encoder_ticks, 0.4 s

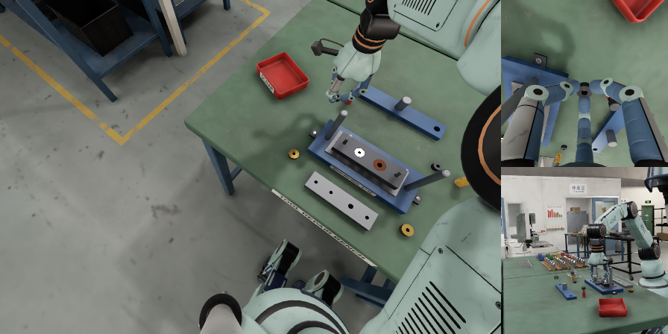R joints -33 28 76 -6 68 46, 467 301 79, -1 0 -100, 98 -19 -1, 16, tips 0 -16 146, 13 8 145, -15 8 146. Torso joints 160. Base. Camera 25 245 534, 28 22 -93, 62 -78 0
1672,2365,2909,1975,2819,2571,16,0,-16,146,13,8,145,-15,8,146,160,0,0,2048

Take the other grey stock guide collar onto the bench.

1679,2407,2946,1971,2735,2574,2,0,-10,143,6,5,142,-6,4,142,160,0,0,2048
